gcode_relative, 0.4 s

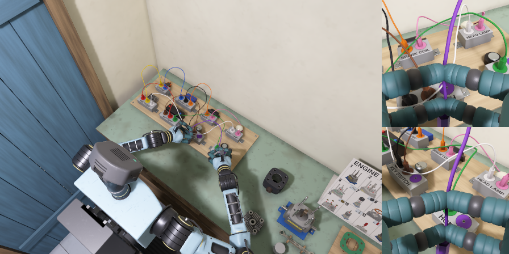R 517 -110 156, 65 65 -39, 72 -70 3, 0, tips 19 -4 109, 19 6 109, -19 5 110, -19 -5 110. L 526 63 156, 85 -32 -42, -38 -92 -8, 0, tips 19 4 109, 19 -6 109, -19 -5 110, -19 5 110. Base. Camera -46 -428 1408, 40 34 -85, 61 -79 -3

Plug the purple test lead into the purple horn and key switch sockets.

T1 G91 G1 X39.5 Y2.4 Z-4.6 A5.2 B-4.2 C-19.2 S0.0
T1 M100 (ring) 0.0 -0.1 1.0
T2 G91 G1 X34.9 Y-6.3 Z-4.6 A-4.4 B-6.6 C22.9 S0.0
